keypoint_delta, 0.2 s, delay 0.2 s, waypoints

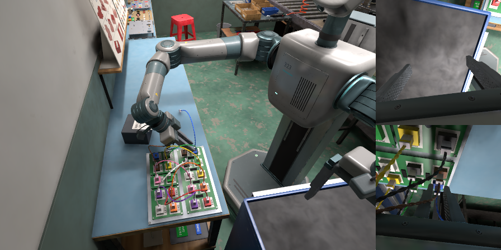R 4 653 546, 57 82 10, -16 0 99, 24. L 309 446 170, 0 100 0, -47 0 88, 128. Base. Camera 1509, -1 70 72, 100 1 0

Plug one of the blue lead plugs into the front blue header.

R451427491498501500498501500 L500500500500501500500500500 B500500500
